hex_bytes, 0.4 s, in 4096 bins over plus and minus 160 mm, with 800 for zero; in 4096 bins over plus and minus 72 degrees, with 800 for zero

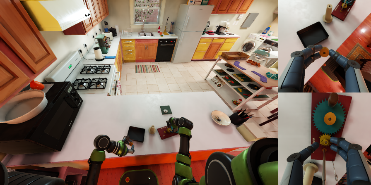R 292 837 353, 0 100 0, 48 0 -87, 28, tips 0 -23 145, 12 23 147, -12 22 147. L -53 730 191, 42 82 39, 69 -2 -72, 15, tips 0 18 145, 12 -14 145, -12 -15 146. Base. Camera 1808, 1 72 69, 100 -1 0

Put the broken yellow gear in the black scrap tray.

7FD7FD87E7FB7FE801CE58007E97FA8008167FA8008177FA800800800800800800FFD800800800800800800800800800800800800
